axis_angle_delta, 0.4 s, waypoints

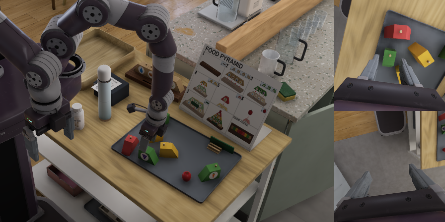R 343 -72 432, 0 0 -100, 0 100 0, 94. L 274 356 83, -17 -4 -98, -24 97 0, 52. Base. Camera 1056 -531 1284, -47 59 -66, 74 67 7

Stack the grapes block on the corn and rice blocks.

right position: 0.0 0.0 0.0; rotation: 0.65 -0.76 -0.01 0.1
left position: 0.1 0.1 -4.4; rotation: -0.40 -0.91 0.12 0.5
base: 0.0 0.0 0.0
